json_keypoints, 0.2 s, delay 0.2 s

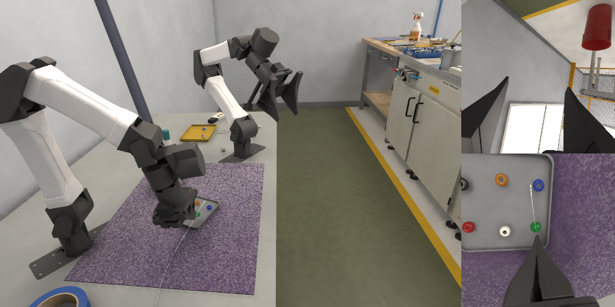R 224 -72 32, 8 21 -97, 87 46 17, 0. L 266 264 202, 80 -12 -59, 14 99 -1, 75. Camera 718 -417 487, -64 63 -44, 73 68 -7
{"right": {"points": [213.9, -97.2, 148.8, 215.2, -76.9, 30.1, 232.6, -67.6, 33.5]}, "left": {"points": [170.1, 279.1, 272.0, 272.9, 311.4, 201.0, 259.4, 217.4, 202.3]}}

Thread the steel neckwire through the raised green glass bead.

{"right": {"points": [216.3, -98.1, 138.2, 217.7, -77.8, 19.5, 235.0, -68.5, 23.0]}, "left": {"points": [170.1, 279.1, 271.8, 272.9, 311.4, 200.7, 259.4, 217.4, 202.0]}}
